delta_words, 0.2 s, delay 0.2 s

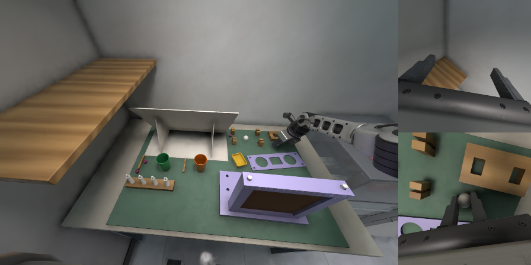R 410 542 443, -10 97 24, 93 0 37, 23. L -169 -232 427, -44 45 77, 87 0 50, 110. Base. Head 5 46. Camera 574, 0 72 69, 100 0 0

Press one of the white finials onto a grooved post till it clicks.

R left 5 up 44 near 18 ccw 12 close 23 B500500500
